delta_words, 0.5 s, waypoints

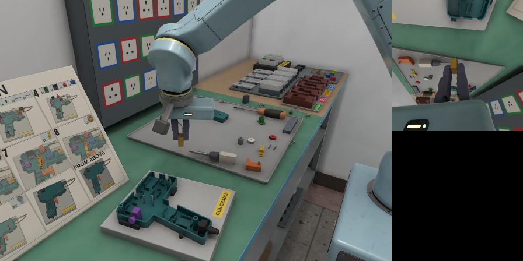R -36 303 561, 1 99 16, -100 1 5, 11. Base. Camera 414, 1 46 89, 100 -1 0

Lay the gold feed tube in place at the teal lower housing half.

R left 35 down 20 near 62 cw 17 close 4
